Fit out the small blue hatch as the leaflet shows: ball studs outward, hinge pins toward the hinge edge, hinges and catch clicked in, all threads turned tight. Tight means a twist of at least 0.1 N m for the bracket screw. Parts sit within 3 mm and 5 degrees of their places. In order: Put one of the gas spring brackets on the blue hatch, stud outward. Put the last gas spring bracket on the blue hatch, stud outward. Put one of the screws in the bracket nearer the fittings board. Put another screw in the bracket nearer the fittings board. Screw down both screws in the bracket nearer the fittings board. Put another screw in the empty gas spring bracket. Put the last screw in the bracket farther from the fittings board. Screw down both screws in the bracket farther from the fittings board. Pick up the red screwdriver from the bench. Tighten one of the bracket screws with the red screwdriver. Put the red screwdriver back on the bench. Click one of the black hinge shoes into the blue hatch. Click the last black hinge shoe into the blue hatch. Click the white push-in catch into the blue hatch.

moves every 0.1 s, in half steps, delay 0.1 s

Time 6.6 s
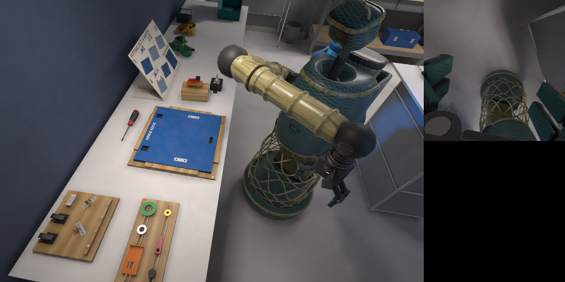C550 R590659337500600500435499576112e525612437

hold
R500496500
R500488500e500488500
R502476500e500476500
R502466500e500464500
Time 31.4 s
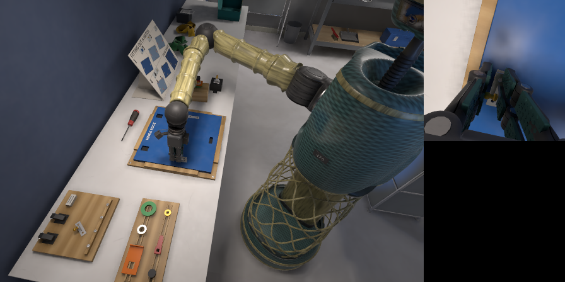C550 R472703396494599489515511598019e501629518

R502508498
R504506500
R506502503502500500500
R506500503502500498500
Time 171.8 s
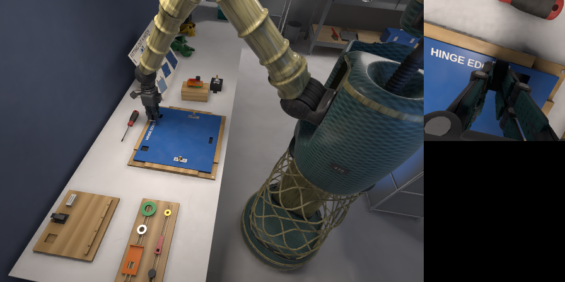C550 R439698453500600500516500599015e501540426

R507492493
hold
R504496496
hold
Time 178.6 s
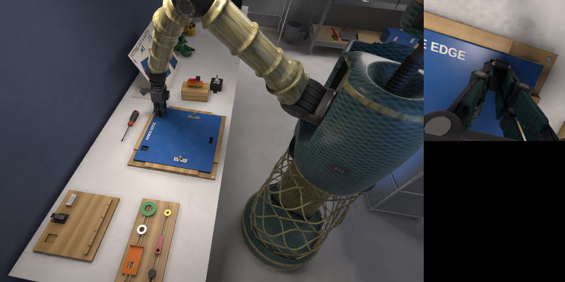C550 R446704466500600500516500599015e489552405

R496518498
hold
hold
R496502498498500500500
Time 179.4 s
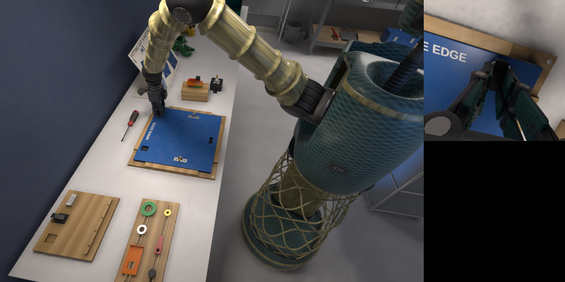C550 R444702466503600497516503599015e489552405

R504492500489500493500e494506522
R502494500491500493500
R498496500491500493500
hold
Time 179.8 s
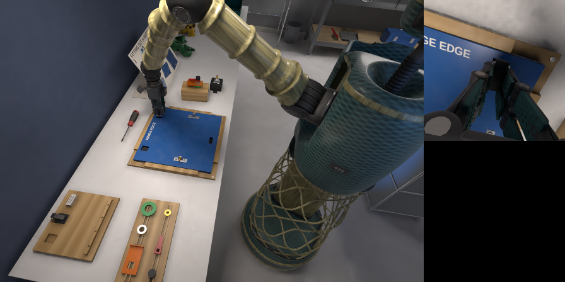C550 R445701466508599488516510598015e488554410

hold
hold
R504496498
hold
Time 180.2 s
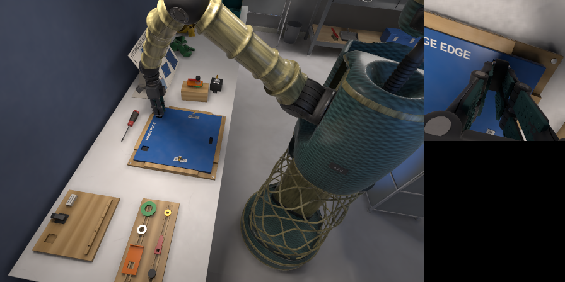C550 R444701466509599486517512598015e488553410

hold
R504496498
R506498499
hold
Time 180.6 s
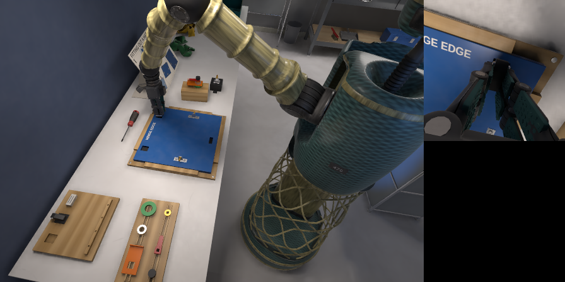C550 R445701466509599487517512598015e488553410

hold
hold
hold
R494506503498500500500
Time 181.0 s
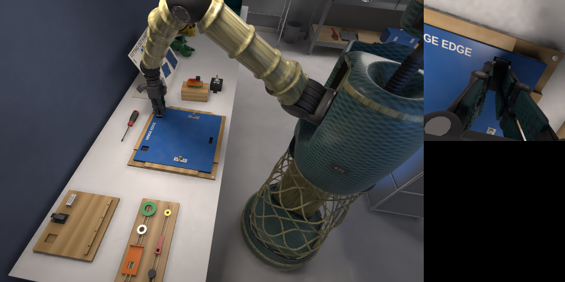C550 R445701466509599487517512598015e488553410

R491510505
R496510504
R500508500
R502506498
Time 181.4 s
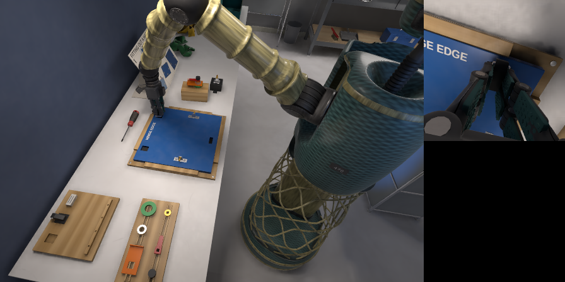C550 R443703467510599486517513598015e487555412

R502504498
R502502500
R500500502
R497500506
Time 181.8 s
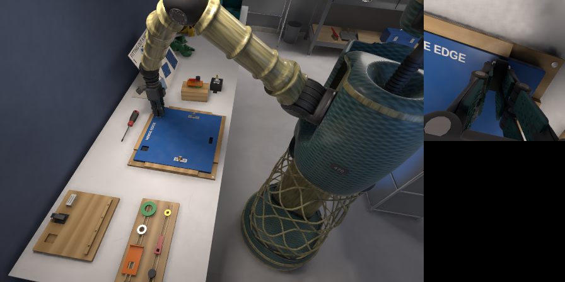C550 R444704467509599486517512598015e486556413

R495498506
hold
hold
R498502502509500507500
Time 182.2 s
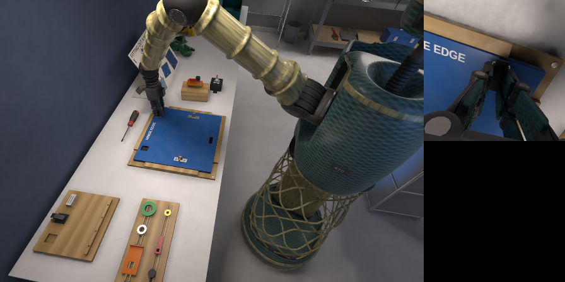C550 R443704467510598485517513598015e486556413

R500504498517502512500
R500506496521502514500
R500506496517500512500
R500508498511498507500
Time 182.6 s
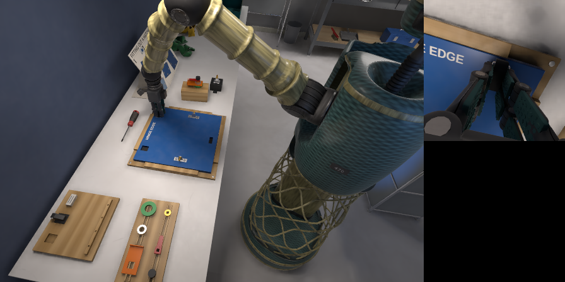C550 R444705467503600495517505598015e487554409

R500512498504500502500
hold
hold
R500514500
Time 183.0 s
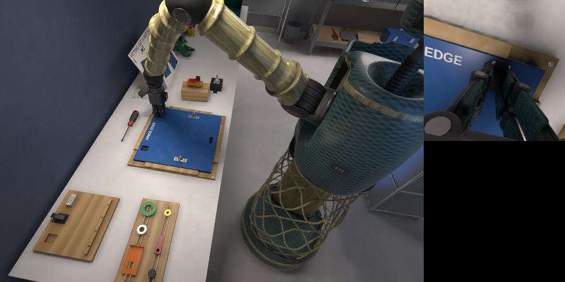C550 R444706466500600500517500599015e488553407

R500522500
R500530500
R498536500e483522508
R498536500e483524506
